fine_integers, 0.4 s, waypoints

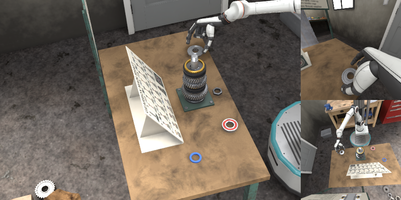R 696 -342 60, 47 33 -82, 57 -82 0, 61, tips 22 11 177, 21 122 179, 9 63 91, -14 60 80, -31 59 73. Camera 1065 1255 1510, -4 -66 -75, -98 15 -9
69561,-34237,5956,-27043,-8485,-8566,6061,2195,1095,17694,2149,12239,17855,899,6333,9074,-1394,6028,8019,-3113,5918,7276

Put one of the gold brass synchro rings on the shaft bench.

70332,-26159,14217,-27066,-8513,-8505,6482,2097,782,17695,2153,12544,17852,898,6156,10498,-1381,5787,9181,-3111,5720,8091
